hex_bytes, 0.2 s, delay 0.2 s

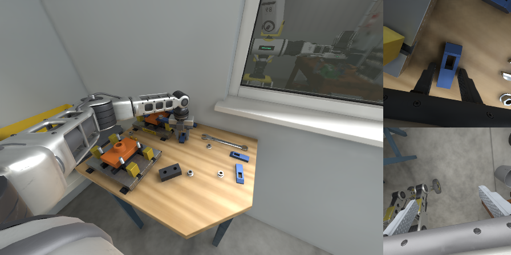R 477 251 -60, 0 100 0, 87 0 -50, 110. L -47 441 489, 0 100 0, 99 0 -12, 41. Base. Camera 456, 0 61 79, 100 0 0

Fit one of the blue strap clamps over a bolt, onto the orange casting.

800800800800800800000800800800800800800FC9800800800
